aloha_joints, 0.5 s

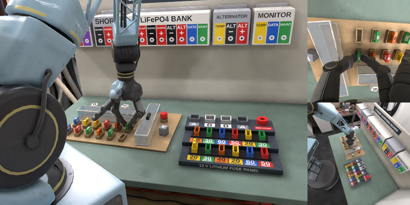R joints -11 41 27 116 -31 29 -58, 535 333 49, -3 5 -100, -46 89 6, 7, tips 0 -16 176, 30 125 157, 0 14 178, -30 125 157. Torso joints 496. Camera -12 -388 527, 63 66 -41, 70 -71 -6
[-0.193, 0.724, 0.480, 2.032, -0.533, 0.503, -1.007, 0.05, 0.000, -0.016, 0.176, 0.030, 0.125, 0.157, 0.000, 0.014, 0.178, -0.030, 0.125, 0.157, 0.496]

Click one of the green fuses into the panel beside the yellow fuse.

[-0.193, 0.724, 0.480, 2.032, -0.533, 0.503, -1.007, 0.00, 0.000, 0.020, 0.154, 0.030, 0.115, 0.165, 0.000, -0.038, 0.139, -0.030, 0.115, 0.165, 0.496]
